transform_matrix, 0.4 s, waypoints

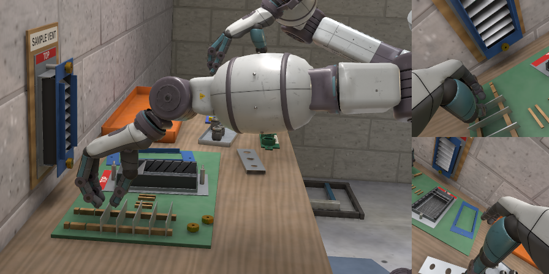R 700 -17 259, 0 0 -100, 100 0 0, 119, tips 21 -14 152, 30 130 154, 6 130 155. L 965 456 64, 8 -1 -100, -100 2 -8, 10, tips 21 -43 153, 30 -73 154, 6 -74 154. Base. Camera 757 1595 512, 1 -96 -26, -100 -3 5
right matrix: 0.000 1.000 0.000 0.700 1.000 0.000 0.000 -0.017 0.000 0.000 -1.000 0.259; gripper: 0.119; thumb: 0.021 -0.014 0.152; index: 0.030 0.130 0.154; middle: 0.006 0.130 0.155
left matrix: -0.019 -0.997 0.076 0.965 -1.000 0.018 -0.011 0.456 0.010 -0.077 -0.997 0.064; gripper: 0.010; thumb: 0.021 -0.043 0.153; index: 0.030 -0.073 0.154; middle: 0.006 -0.074 0.154
base: 0.000 0.000 0.000

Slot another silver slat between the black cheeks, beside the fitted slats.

right matrix: 0.000 1.000 0.000 0.700 1.000 0.000 0.000 -0.017 0.000 0.000 -1.000 0.258
left matrix: -0.028 -0.997 0.071 0.965 -1.000 0.027 -0.005 0.457 0.003 -0.071 -0.997 0.044; middle: 0.006 -0.073 0.154
